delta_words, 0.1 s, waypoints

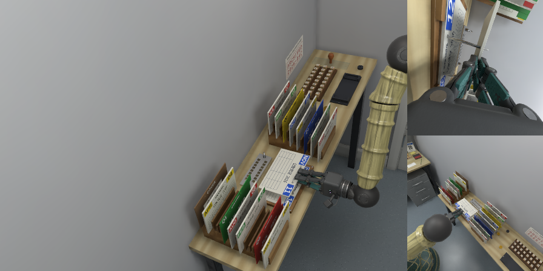R 155 1238 985, -86 4 51, -4 -100 2, 5. Base. Camera 1317, -12 70 71, 99 17 0

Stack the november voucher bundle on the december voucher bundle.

R down 33 near 1 tipnear 1 tipright 1 close 5 B500500500
